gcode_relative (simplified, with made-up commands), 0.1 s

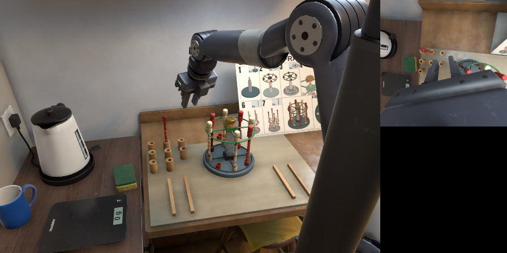R 532 383 208, 34 27 -90, 63 -78 0, 27. Base. Camera -265 261 623, 84 13 -53, 14 -99 -2

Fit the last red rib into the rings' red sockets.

G91 G1 X0.8 Y20.3 Z-2.8 A0.1 B0.2 C1.0 S27.0
